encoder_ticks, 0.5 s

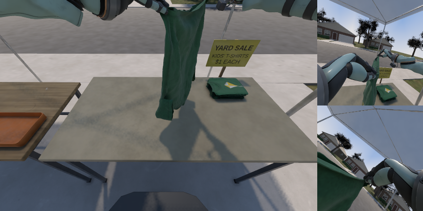R joints 121 61 -104 69 29 -9 96, 738 -186 540, 77 28 -58, 55 19 82, 0, tips 12 39 104, 19 40 105, 4 37 105. L joints 136 70 -99 118 55 -29 156, 479 -12 541, 18 -90 -41, -97 -8 -25, 0, tips 11 -35 105, 18 -40 105, 3 -42 106. Torso joints 261. Base. Head 0 41. Camera 133 0 586, 67 0 -74, 0 -100 0
3419,2739,862,2837,2383,1940,3138,0,12,39,104,19,40,105,4,37,105,3598,2845,921,3395,2674,1714,3819,0,11,-35,105,18,-40,105,3,-42,106,261,0,0,2048,2047,2518

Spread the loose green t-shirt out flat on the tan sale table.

3434,2740,874,2904,2432,1749,3190,0,19,72,81,13,14,88,5,25,97,3597,2846,921,3395,2673,1714,3820,0,19,-72,81,14,-17,90,4,-27,97,261,0,0,2048,2047,2518
